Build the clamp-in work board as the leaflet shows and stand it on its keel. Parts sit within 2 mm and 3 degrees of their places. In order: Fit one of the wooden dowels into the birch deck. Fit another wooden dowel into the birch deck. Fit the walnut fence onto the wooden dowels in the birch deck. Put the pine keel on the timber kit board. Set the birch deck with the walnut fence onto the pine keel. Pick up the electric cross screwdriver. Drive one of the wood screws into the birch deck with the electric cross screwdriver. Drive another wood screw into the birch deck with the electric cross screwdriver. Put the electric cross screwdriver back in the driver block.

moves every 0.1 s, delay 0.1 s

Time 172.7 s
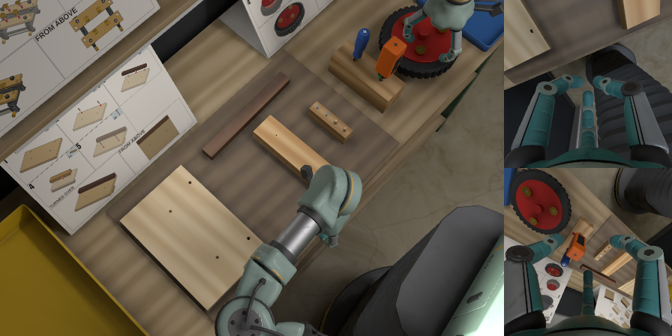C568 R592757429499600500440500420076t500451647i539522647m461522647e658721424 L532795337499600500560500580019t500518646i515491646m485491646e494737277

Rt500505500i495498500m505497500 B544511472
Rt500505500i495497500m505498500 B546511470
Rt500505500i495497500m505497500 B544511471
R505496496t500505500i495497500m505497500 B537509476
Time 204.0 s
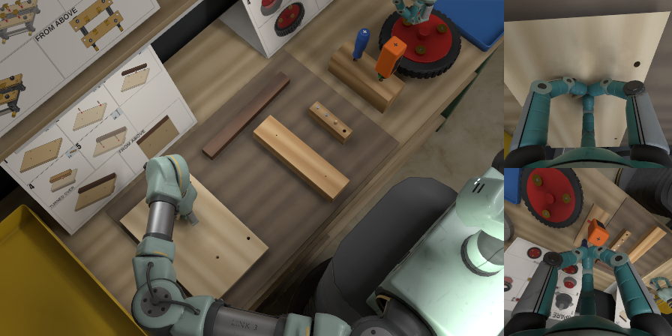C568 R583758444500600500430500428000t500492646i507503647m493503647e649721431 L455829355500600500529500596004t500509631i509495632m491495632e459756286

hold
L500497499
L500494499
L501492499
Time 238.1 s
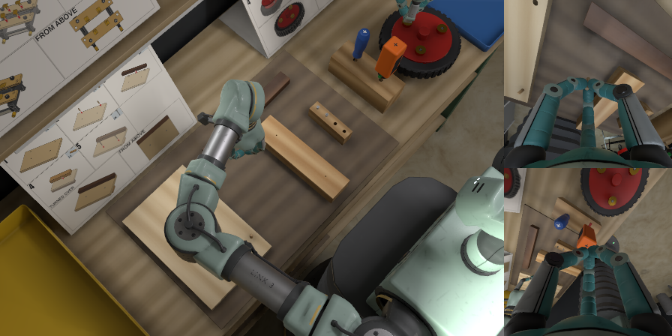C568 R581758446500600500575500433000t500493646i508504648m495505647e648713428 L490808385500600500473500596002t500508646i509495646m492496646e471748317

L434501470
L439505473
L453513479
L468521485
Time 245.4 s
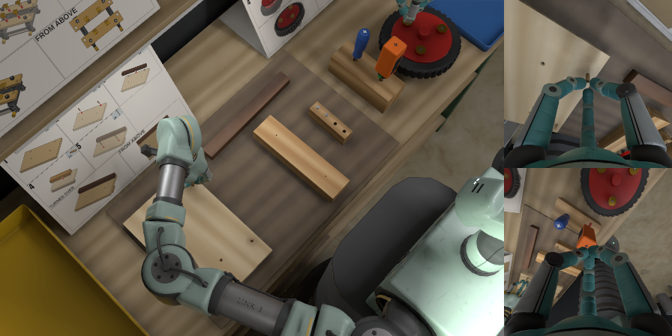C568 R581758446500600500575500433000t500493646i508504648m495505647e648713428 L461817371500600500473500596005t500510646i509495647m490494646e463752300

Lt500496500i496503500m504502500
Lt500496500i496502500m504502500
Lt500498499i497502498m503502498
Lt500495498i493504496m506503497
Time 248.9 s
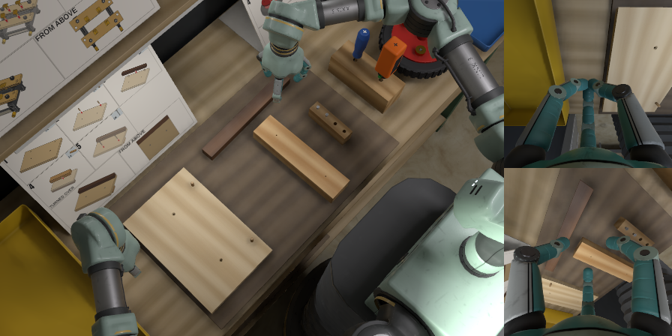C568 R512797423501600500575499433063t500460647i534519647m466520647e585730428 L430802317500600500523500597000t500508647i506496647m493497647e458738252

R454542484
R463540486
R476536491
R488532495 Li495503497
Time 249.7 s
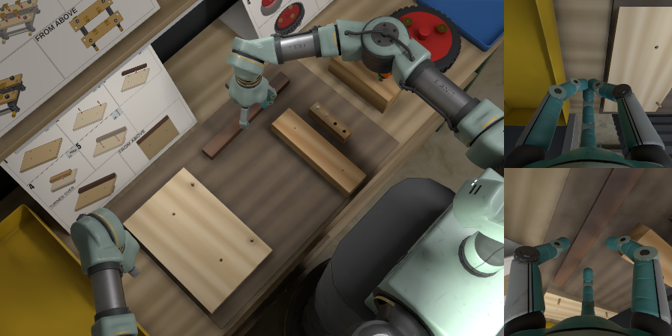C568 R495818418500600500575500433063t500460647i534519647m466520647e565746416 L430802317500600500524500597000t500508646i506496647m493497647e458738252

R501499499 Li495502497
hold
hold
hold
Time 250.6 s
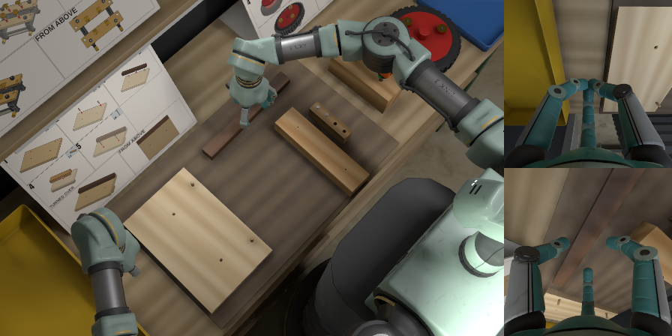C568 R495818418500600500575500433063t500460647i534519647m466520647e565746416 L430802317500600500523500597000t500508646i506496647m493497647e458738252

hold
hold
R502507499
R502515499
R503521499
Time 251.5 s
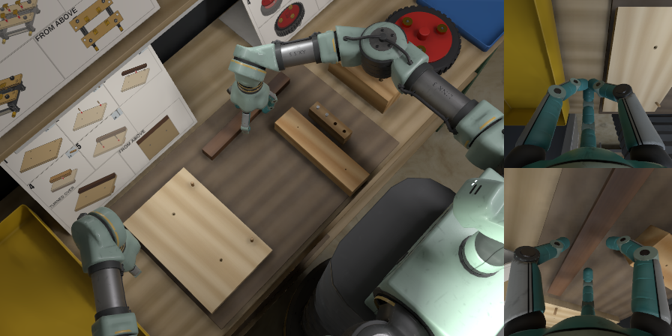C568 R496826418500600500575500433063t500460647i534519647m466520647e565751416 L431802318500600500523500597000t500508646i506496647m493497647e458738252

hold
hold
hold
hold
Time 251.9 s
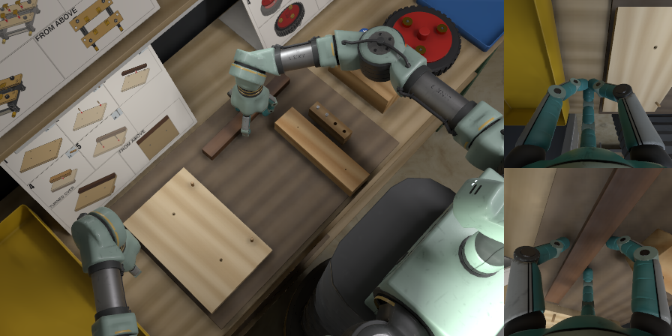C568 R496829418500600500575500433063t500460647i534519647m466520647e565753415 L431802318500600500523500597000t500508646i506496647m493497647e458738252

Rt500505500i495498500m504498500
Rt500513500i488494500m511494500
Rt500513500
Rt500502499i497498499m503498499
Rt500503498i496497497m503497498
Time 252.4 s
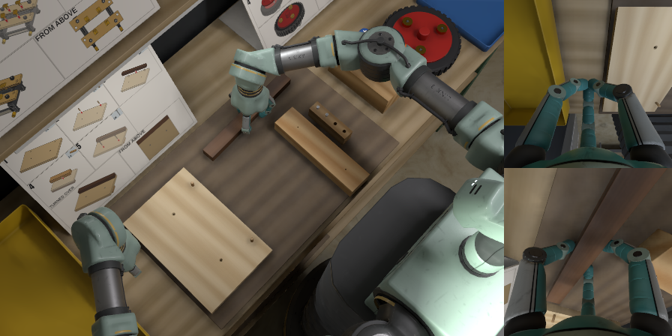C568 R496829418500600500575500433045t500469648i525516648m474516647e565753415 L431802318500600500523500597000t500508646i506496647m493497647e458738252

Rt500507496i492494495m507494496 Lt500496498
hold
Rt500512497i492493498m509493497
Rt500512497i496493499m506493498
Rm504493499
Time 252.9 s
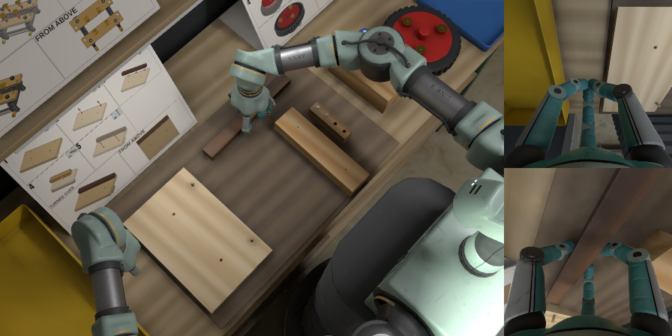C568 R496829418500600500575500433039t500469646i520514644m479514645e565753415 L431802318500600500523500597000t500508646i506496647m493497647e458738252

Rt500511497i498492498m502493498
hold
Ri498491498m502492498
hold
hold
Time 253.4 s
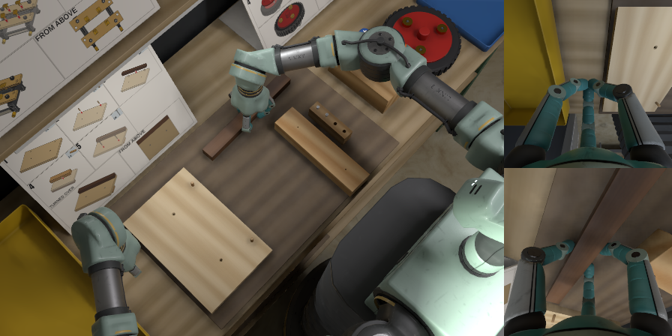C568 R496829418500600500575500433038t500469647i520514645m480514645e565753415 L431802318500600500523500597000t500508646i506496647m493497647e458738252

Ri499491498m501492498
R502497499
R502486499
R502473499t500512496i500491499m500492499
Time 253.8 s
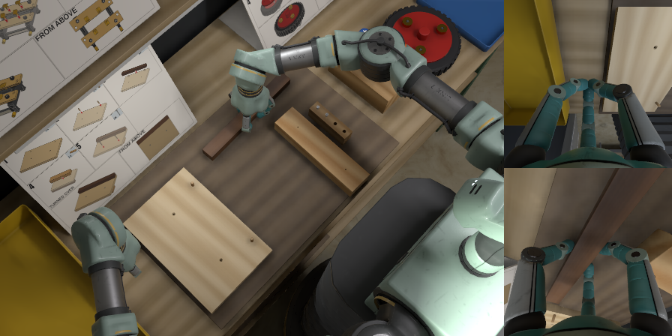C568 R496829418500600500575500433038t500468647i521513645m479513645e565753415 L431802318500600500523500597000t500508646i506496647m493497647e458738252

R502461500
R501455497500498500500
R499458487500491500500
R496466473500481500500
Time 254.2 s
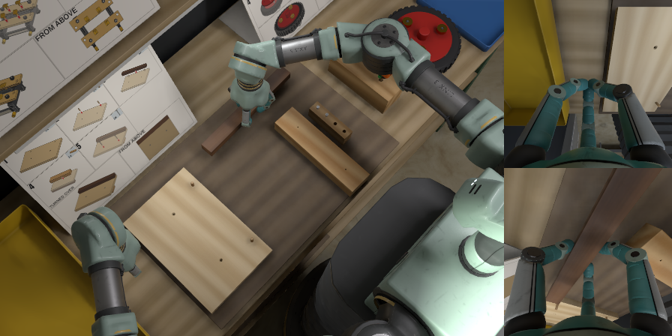C568 R496820418500600500575500434038t500468647i521512646m479513645e566747417 L431802318500600500523500597000t500508646i506496647m493497647e458738252

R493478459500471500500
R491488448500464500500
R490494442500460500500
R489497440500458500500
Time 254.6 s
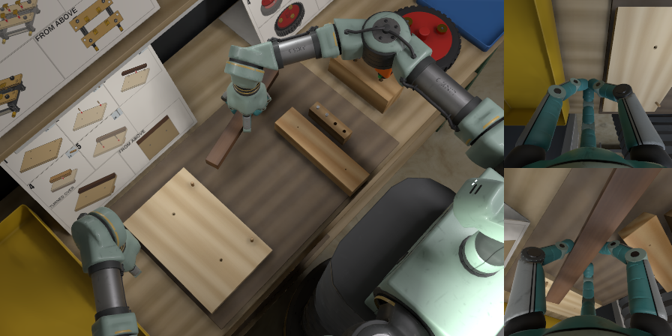C568 R493811408500600500589500455038t500468647i521512646m479513645e564740415 L431802318500600500523500597000t500508646i506496647m493497647e458738252

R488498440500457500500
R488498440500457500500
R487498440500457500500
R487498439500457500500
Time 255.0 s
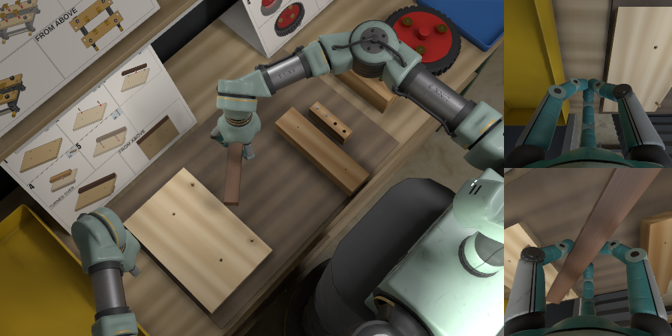C568 R489811389500600500600500499038t500468647i521512646m479513645e556739408 L431802317500600500523500597000t500508646i506496647m493497647e458738252

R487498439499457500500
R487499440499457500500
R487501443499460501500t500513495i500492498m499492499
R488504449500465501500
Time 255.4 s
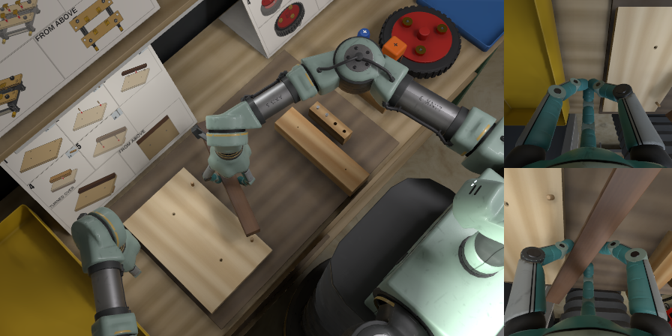C568 R485811370500600500589500545038t500468647i521512646m479513645e548737398 L431802317500600500523500597000t500508646i506496647m493497647e458738252

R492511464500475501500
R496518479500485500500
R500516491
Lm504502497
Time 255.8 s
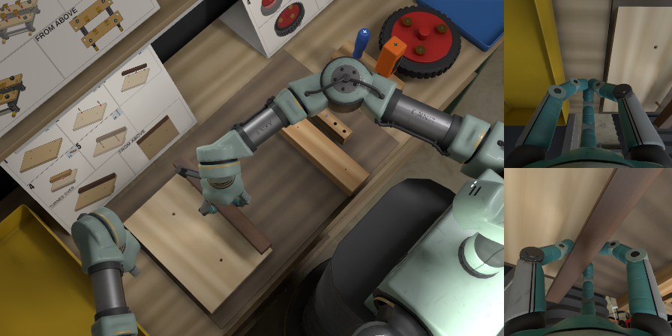C568 R481815356500600500570500571038t500467647i521512645m479512645e542740388 L431802317500600500523500597000t500508646i506496647m493497647e458738252

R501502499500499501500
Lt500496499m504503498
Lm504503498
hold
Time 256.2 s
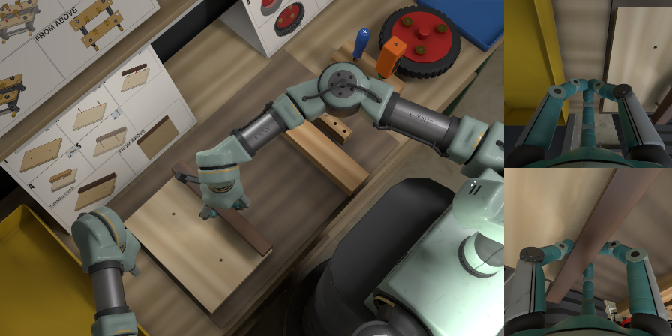C568 R481817356500600500569500572038t500467647i521512645m479512645e542741388 L431802318500600500523500597000t500508646i506496647m493496646e458738252

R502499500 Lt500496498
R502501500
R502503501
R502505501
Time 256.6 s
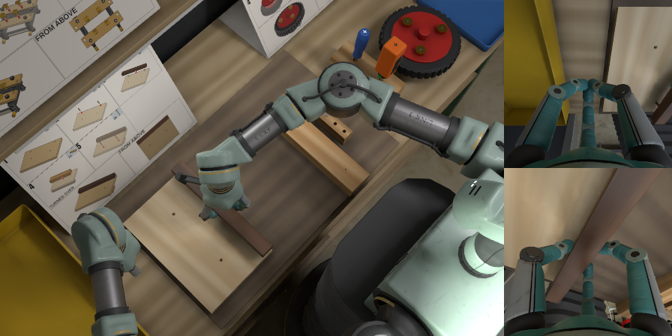C568 R481818356500600500569500572038t500467647i521512645m479512645e542741388 L431802318500600500523500597000t500507647i506496647m493496647e458738252

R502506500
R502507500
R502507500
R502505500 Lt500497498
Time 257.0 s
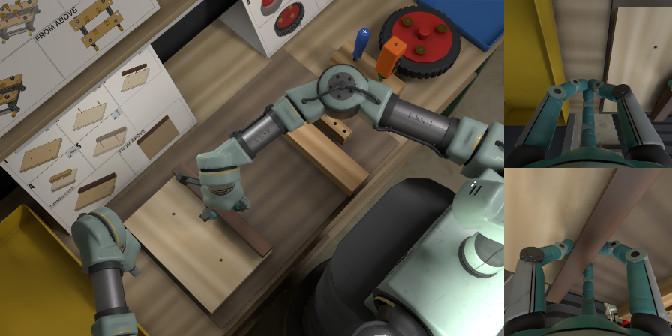C568 R481820356500600500569500572038t500467647i521512645m479512645e542743388 L431802318500600500523500597000t500507646i506496647m493496647e458738252

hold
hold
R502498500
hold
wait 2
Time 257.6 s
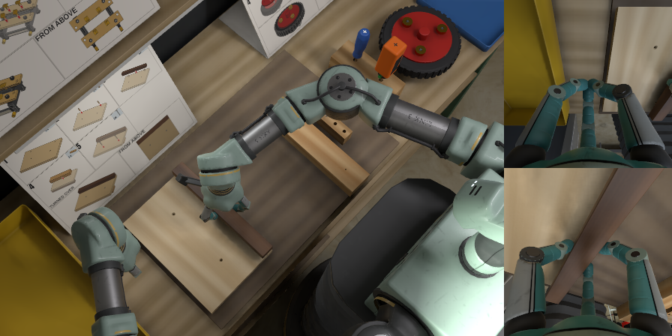C568 R481821356500600500569500572038t500467647i521512645m479512645e542743388 L431802318500600500523500597000t500508646i506496647m493496647e458738252

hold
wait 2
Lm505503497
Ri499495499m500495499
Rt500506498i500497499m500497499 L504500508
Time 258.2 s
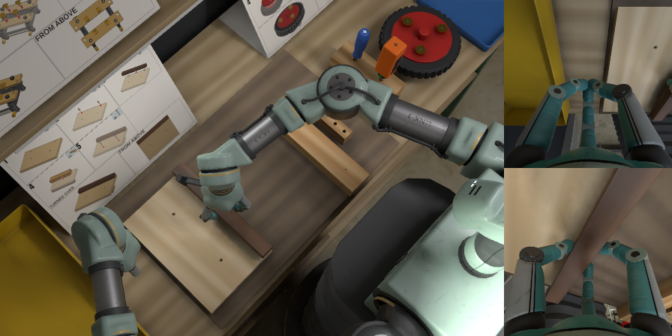C568 R481821356500600500569500572038t500467647i521512645m479512645e542743388 L431802318500600500523500597000t500508646i506496647m493496646e458738252

Rt500499500i501500500m499500500 L508503521m505503498
Rt500498500i502500500m498500500 L514507539
Rt500497500i503501500m497501500 L518511554
R502494500t500497500i504501500m496501500 L521513564
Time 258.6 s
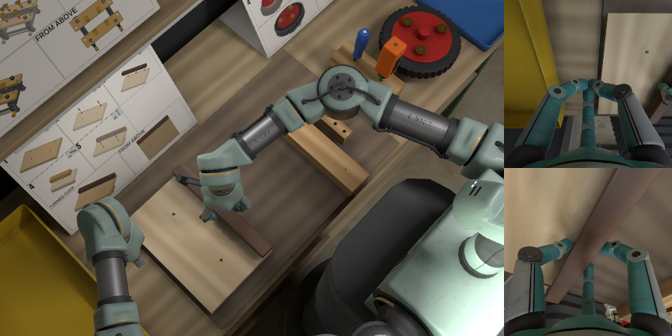C568 R481821356500600500569500572042t500465647i522514645m478514645e542743388 L433804327500600500523500597000t500508646i506496647m493497647e456739260

R502486500i503501500m497501500 L522514568
R502478500t500500499i504502501m495502501 L521513563
R502473500t500502500i505503501m495503501 L519511553
R502476499 L514507538
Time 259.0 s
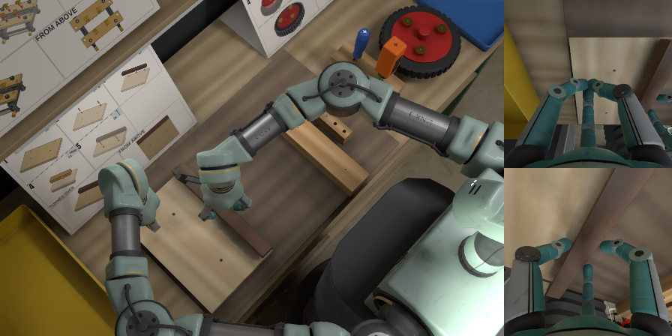C568 R481817356500600500569500572049t500463646i526515646m474515646e542741388 L439808345500600500523500597000t500508646i506496647m493497647e457741275

Ri503502501m497502501
hold
Ri501501500
hold
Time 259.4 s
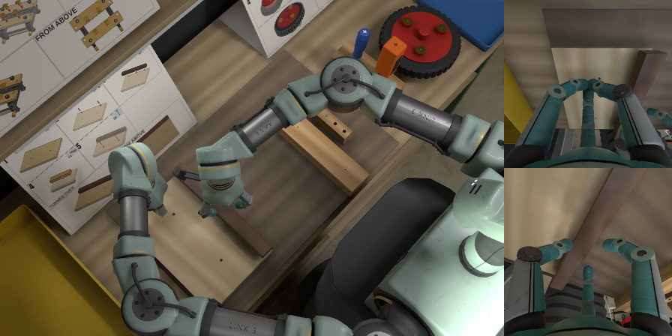C568 R481812356500600500569500572053t500465647i530517647m470517647e542738388 L441810352500600500523500597000t500508646i506496647m493497647e458743284

Ri501500500m499500500
Rt500501500i500499500m501499500
R503498499500499500500t500505500i496498500m504497500 L504498502
R505498496500497500500i496498500 L506499504
R508498493500494500500t500505500i496498500m504498500 L510499507
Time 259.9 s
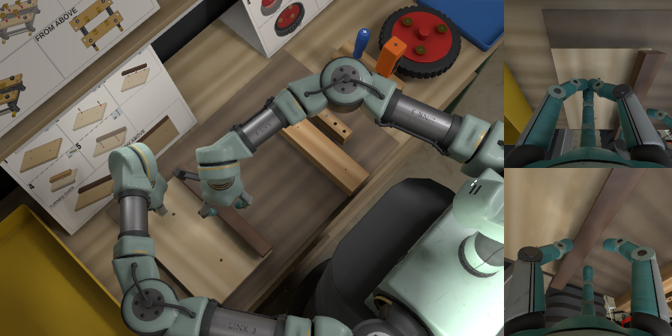C568 R481812356500600500569500572051t500467647i529517646m471517647e542737388 L441810353500600500523500597000t500508646i506496647m493497647e458743284

R511499490500492500500t500505500i496498500m505498500 L513500510
R514499487500489500500t500505500i496498500m505498500 L517500514
R516499484500487500500t500505500i496498500m504497500 L520501516
R518499481500485500500t500505500i496498500m504497500 L521501518
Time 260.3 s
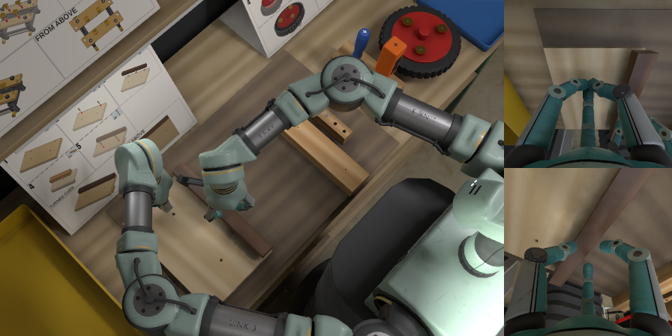C568 R483812353500600500563500577039t500473647i524514646m477514647e543737389 L444810355500600500524500597000t500508646i506496647m493497647e458743286

R519499479500484500500t500505500i496498500m504497500 L522501519
R520499478500484500500t500505500i496497500m505498500 L523501519
R520499478500484500500t500505500i496497500m505498500 L524501520500501500500
R519499479500484500500t500505500i496497500m505497500 L523501519
